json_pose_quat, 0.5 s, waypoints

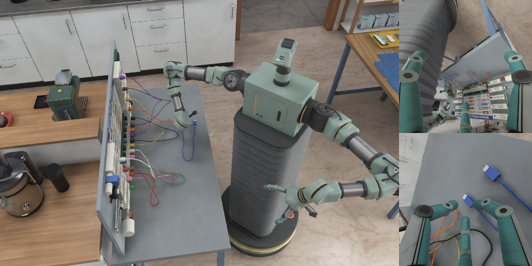R 100 -543 56, -50 -50 -71, 50 50 -71, 32, tips 0 -24 146, 20 12 147, -21 12 147. L 383 230 286, -2 -53 -85, 88 39 -27, 142, tips 0 82 147, 71 -41 147, -71 -41 147. Base. Camera 1109 422 1491, -52 -43 -74, -61 80 -4
{"right": {"position": [0.100, -0.543, 0.056], "rotation": [0.147, -0.356, -0.852, 0.355], "gripper": 0.032, "thumb": [0.000, -0.024, 0.146], "index": [0.020, 0.012, 0.147], "middle": [-0.021, 0.012, 0.147]}, "left": {"position": [0.383, 0.230, 0.286], "rotation": [0.132, 0.496, 0.824, -0.242], "gripper": 0.142, "thumb": [0.000, 0.082, 0.147], "index": [0.071, -0.041, 0.147], "middle": [-0.071, -0.041, 0.147]}, "base": [0.000, 0.000, 0.000]}

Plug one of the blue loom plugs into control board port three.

{"right": {"position": [0.083, -0.560, 0.036], "rotation": [0.150, -0.362, -0.850, 0.351], "thumb": [0.000, -0.023, 0.146], "index": [0.021, 0.012, 0.147], "middle": [-0.022, 0.012, 0.147]}}
